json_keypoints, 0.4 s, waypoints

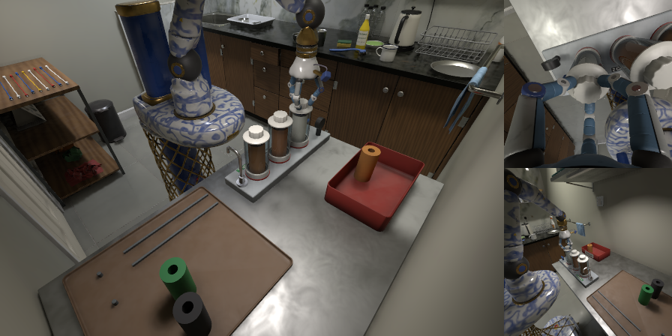R 412 190 196, 0 1 -100, -72 -70 0, 39, tips 0 -28 146, 24 11 146, -22 17 146. Base. Camera 818 -453 582, -53 52 -67, 73 69 -4
{"arm": {"points": [412.1, 189.4, 316.0, 433.1, 210.8, 196.1, 390.7, 169.6, 195.9], "thumb": [0.0, -28.4, 145.5], "index": [24.4, 10.7, 145.7], "middle": [-22.2, 16.6, 145.5]}, "base": [0.0, 0.0, 0.000]}

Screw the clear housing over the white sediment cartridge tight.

{"arm": {"points": [411.8, 186.4, 345.6, 440.4, 211.2, 225.7, 383.1, 162.8, 225.5], "thumb": [0.0, -34.9, 146.1], "index": [31.5, 16.9, 145.7], "middle": [-30.2, 18.7, 146.1]}, "base": [-0.2, 0.0, 0.000]}
